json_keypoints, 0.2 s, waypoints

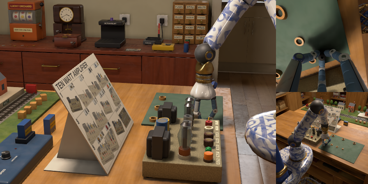R 382 -82 22, 0 1 -100, -58 82 1, 14, tips 0 -15 146, 13 7 146, -14 8 146. Base. Camera 341 1435 594, 17 -94 -30, -98 -18 0
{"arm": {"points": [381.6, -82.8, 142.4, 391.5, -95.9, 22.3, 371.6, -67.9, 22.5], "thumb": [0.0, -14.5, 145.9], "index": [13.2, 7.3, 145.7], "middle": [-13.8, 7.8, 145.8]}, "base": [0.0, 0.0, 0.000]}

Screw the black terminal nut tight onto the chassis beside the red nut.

{"arm": {"points": [381.2, -81.4, 160.0, 387.0, -88.7, 39.9, 375.3, -72.2, 40.0], "thumb": [0.0, -3.1, 140.4], "index": [-1.2, -0.7, 137.4], "middle": [1.2, -0.7, 137.3]}, "base": [-0.1, -0.1, 0.000]}
